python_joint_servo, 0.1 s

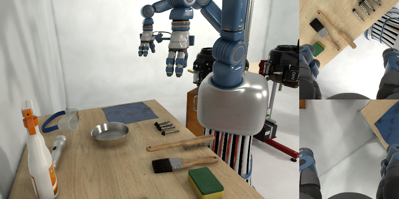R joints -39 47 -9 73 -11 72 -53, 486 87 274, 0 0 -100, 0 100 0, 115, tips 0 -72 116, 15 70 117, -15 70 117. L joints 57 -8 -8 107 -10 63 31, 147 543 298, 0 0 -100, 7 -100 0, 110, tips 0 68 117, 15 -65 118, -15 -65 118. Torso joints 273. Camera -77 1245 450, 41 -84 -35, -90 -43 -2
right.servo_j([-0.687, 0.816, -0.156, 1.272, -0.189, 1.258, -0.926])
right.gripper.move(0.115)
right.move_thumb(0.000, -0.072, 0.116)
right.move_index(0.015, 0.070, 0.117)
right.move_middle(-0.015, 0.070, 0.117)
left.servo_j([1.000, -0.142, -0.147, 1.865, -0.182, 1.103, 0.549])
left.gripper.move(0.110)
left.move_thumb(0.000, 0.068, 0.117)
left.move_index(0.015, -0.065, 0.118)
left.move_middle(-0.015, -0.065, 0.118)
torso.move(0.273)

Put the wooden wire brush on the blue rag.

left.servo_j([1.029, -0.104, -0.174, 1.938, -0.170, 0.985, 0.655])
left.gripper.move(0.091)
left.move_thumb(0.000, 0.057, 0.116)
left.move_index(0.015, -0.054, 0.117)
left.move_middle(-0.015, -0.054, 0.117)
